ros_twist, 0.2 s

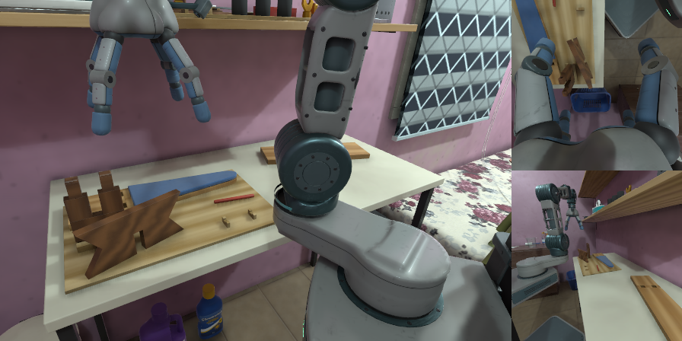R 457 13 323, 0 0 -100, 0 100 0, 160, tips 0 -93 158, 93 0 158, 0 93 158, -93 0 158. Base. Camera 173 399 447, 24 -86 -45, -96 -29 3

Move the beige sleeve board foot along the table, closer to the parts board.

twist: {linear: {x: 0.000, y: 0.000, z: -0.080}, angular: {x: 0.00, y: 0.00, z: 0.00}}
gripper: {position: 0.160}
thumb: {thumb_x: 0.000, thumb_y: 0.000, thumb_z: 0.000}
index: {index_x: 0.000, index_y: 0.000, index_z: 0.000}
middle: {middle_x: 0.000, middle_y: 0.000, middle_z: 0.000}
ring: {ring_x: 0.000, ring_y: 0.000, ring_z: 0.000}
cmd_vel: {linear: {x: 0.000, y: 0.000}, angular: {z: 0.00}}
